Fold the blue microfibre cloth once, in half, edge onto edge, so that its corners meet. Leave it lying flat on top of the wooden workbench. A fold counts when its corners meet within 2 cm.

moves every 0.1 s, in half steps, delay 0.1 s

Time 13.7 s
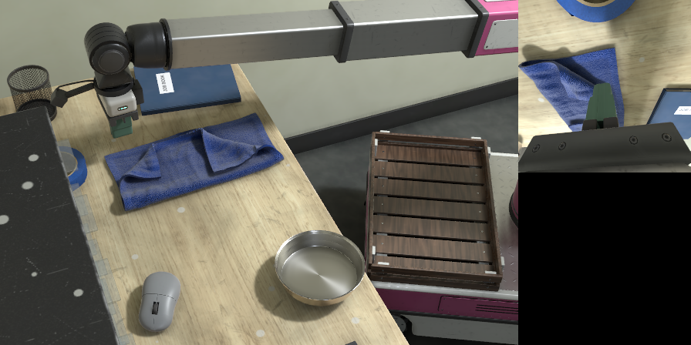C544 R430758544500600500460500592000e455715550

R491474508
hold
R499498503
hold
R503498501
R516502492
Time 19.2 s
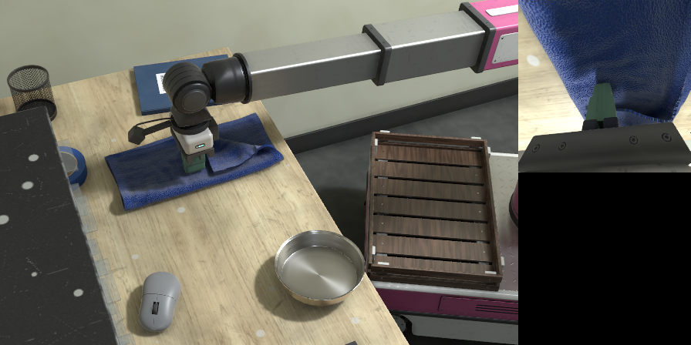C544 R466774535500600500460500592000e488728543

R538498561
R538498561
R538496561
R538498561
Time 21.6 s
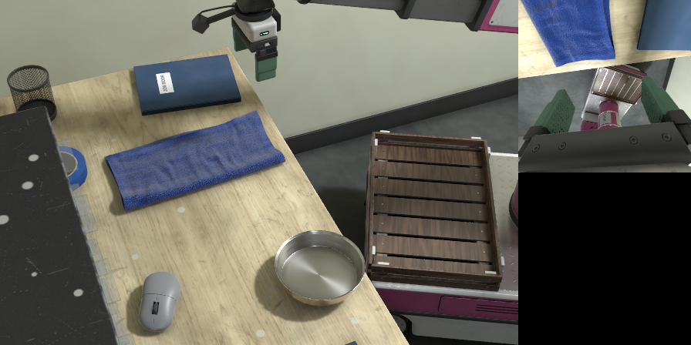C544 R494739569500600500460500592094e517697575

hold
hold
hold
hold
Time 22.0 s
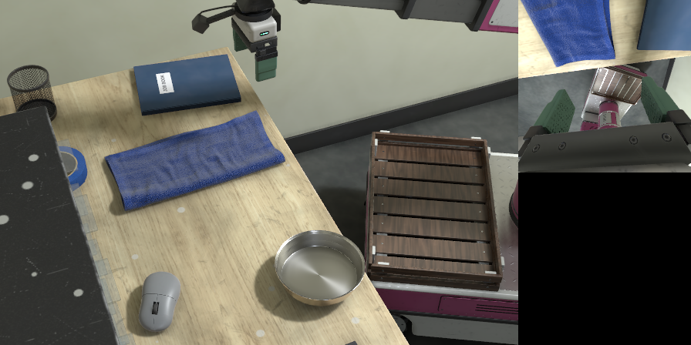C544 R494739569500600500460500592094e517697575

done
